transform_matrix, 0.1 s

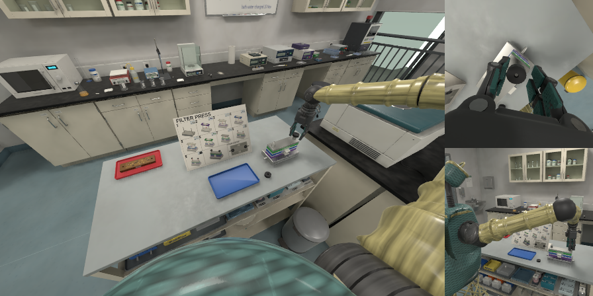R 681 -603 148, -1 0 -100, -83 -56 0, 46. Base. Head -14 44. Camera 130 -22 686, 70 -17 -70, -24 -97 0
matrix: 0.556 -0.831 -0.008 0.681 -0.831 -0.556 0.003 -0.603 -0.007 0.005 -1.000 0.148; gripper: 0.046
base: 0.000 0.000 0.000
head: -0.241 0.768

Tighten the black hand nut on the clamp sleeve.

matrix: 0.578 -0.816 -0.008 0.682 -0.816 -0.578 0.005 -0.602 -0.008 0.004 -1.000 0.149
